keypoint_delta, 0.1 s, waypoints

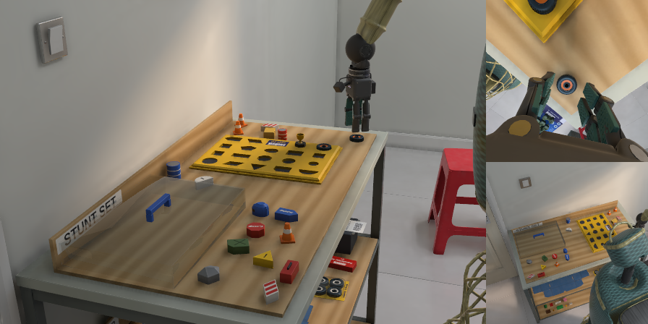R 330 647 1859, -1 100 0, -17 0 99, 54. Camera 1512, -1 38 92, 100 3 0

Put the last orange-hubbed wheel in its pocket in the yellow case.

R500525500
